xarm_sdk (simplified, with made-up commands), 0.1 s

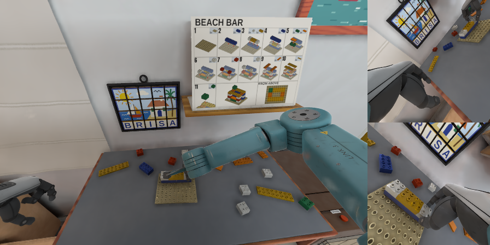R 496 -136 58, 0 0 -100, 97 -24 0, 18, tips 15 23 124, 15 68 125, 6 45 62. L 440 301 153, 1 0 -100, -91 41 0, 26, tips 15 -18 125, 15 -75 126, 6 -44 74. Base. Head -16 34. Camera 166 -24 548, 80 -23 -56, -28 -96 0
right.set_servo_cartesian([496.3, -136.4, 58.2, 179.9, 0.1, 75.9])
right.set_gripper_position(163)
right.move_thumb(14.6, 23.5, 124.4)
right.move_index(14.7, 68.4, 125.0)
right.move_middle(6.4, 45.3, 62.3)
left.set_servo_cartesian([440.4, 301.2, 152.9, -179.8, 0.2, -114.5])
left.set_gripper_position(229)
left.move_thumb(14.7, -18.3, 124.7)
left.move_index(15.4, -75.0, 125.6)
left.move_middle(6.4, -43.6, 74.1)
base.move(0.0, 0.0, 0.0)
head.move(-16.0, 33.9)

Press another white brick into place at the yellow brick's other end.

right.set_servo_cartesian([495.6, -138.8, 67.8, 179.9, 0.1, 76.2])
right.set_gripper_position(199)
right.move_thumb(14.6, 19.0, 124.4)
right.move_index(14.7, 72.4, 125.0)
right.move_middle(6.4, 44.8, 64.3)
left.set_gripper_position(228)
left.move_thumb(14.3, -17.8, 124.6)
left.move_index(15.2, -75.3, 125.8)
left.move_middle(6.4, -43.9, 73.9)
base.move(-0.1, 0.1, 0.0)
head.move(-15.9, 33.9)
